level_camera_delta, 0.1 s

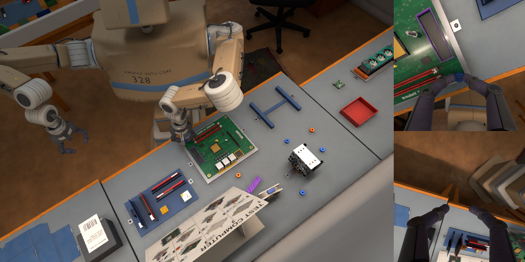R -530 874 420, 0 100 0, 66 0 75, 38, tips 0 -28 146, 0 27 147. L -140 1022 498, 1 100 0, -98 1 -20, 11, tips 0 14 145, 0 -14 146. Base. Camera 1866, -7 88 47, 100 8 0

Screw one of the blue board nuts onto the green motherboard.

R500500500500500500501t500500500i500500500 L500500500501491500489t500468480i500546465 B500500500
